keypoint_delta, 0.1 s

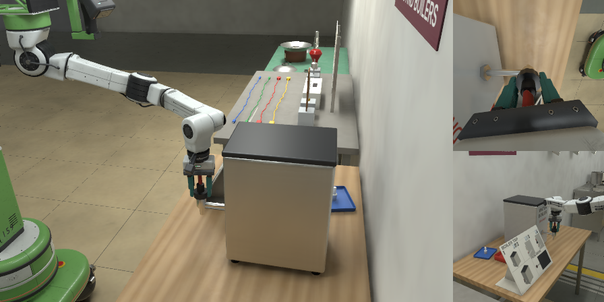R -101 701 1125, 0 100 1, -100 0 5, 45. Base. Camera 888, -1 44 90, 100 3 0

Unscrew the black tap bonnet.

R498501499515499522490499474 B500500500
